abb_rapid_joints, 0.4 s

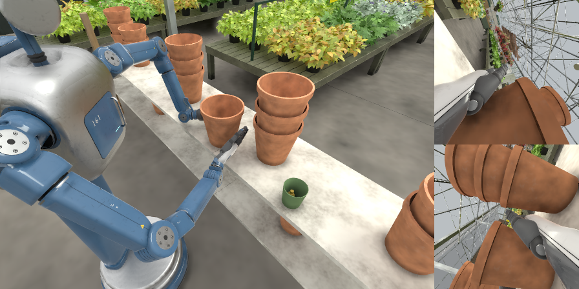R joints 43 8 -89 76 -142 -30 -67, 545 358 1096, -40 84 36, 89 45 -8, 40, tips 79 147 105, 38 200 143, 6 218 145, -25 206 138, -55 171 125. L joints 33 81 -101 100 88 79 90, 539 537 1094, 67 -66 34, -72 -68 10, 43, tips 81 -147 106, 38 -204 137, 6 -218 145, -25 -205 138, -57 -175 121. Torso joints 590. Camera 640 -580 1863, -9 73 -68, 99 10 -3
T_ROB_R: MoveAbsJ [42.5,8.4,-89.2,76.1,-141.8,-29.9,-67.1], vmax, fine, tool0;
T_ROB_R: g_MoveTo 40.2;
T_ROB_R: Set_thumb [78.8,147.3,105.3];
T_ROB_R: Set_index [37.6,199.6,142.9];
T_ROB_R: Set_middle [6.2,218.1,145.0];
T_ROB_R: Set_ring [-24.8,205.6,138.0];
T_ROB_R: Set_little [-55.4,171.1,125.5];
T_ROB_L: MoveAbsJ [33.3,80.8,-100.6,99.8,88.4,78.8,90.2], vmax, fine, tool0;
T_ROB_L: g_MoveTo 42.6;
T_ROB_L: Set_thumb [80.5,-146.8,105.6];
T_ROB_L: Set_index [38.0,-203.9,137.3];
T_ROB_L: Set_middle [6.2,-217.6,144.7];
T_ROB_L: Set_ring [-24.8,-205.5,138.5];
T_ROB_L: Set_little [-56.8,-174.7,121.3];
Set_torso [590.4];

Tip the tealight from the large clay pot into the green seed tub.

T_ROB_R: MoveAbsJ [48.2,-3.3,-94.5,59.7,-141.9,-34.7,-58.5], vmax, fine, tool0;
T_ROB_R: g_MoveTo 40.1;
T_ROB_R: Set_thumb [78.4,147.5,105.4];
T_ROB_R: Set_index [38.0,203.3,137.4];
T_ROB_R: Set_ring [-24.9,205.7,137.9];
T_ROB_R: Set_little [-56.2,174.2,120.6];
T_ROB_L: MoveAbsJ [30.4,79.1,-99.4,106.3,100.1,86.2,78.1], vmax, fine, tool0;
T_ROB_L: g_MoveTo 41.8;
T_ROB_L: Set_thumb [80.5,-147.5,105.5];
T_ROB_L: Set_middle [6.2,-217.7,144.6];
T_ROB_L: Set_ring [-25.1,-206.1,137.8];
T_ROB_L: Set_little [-56.8,-174.8,121.4];
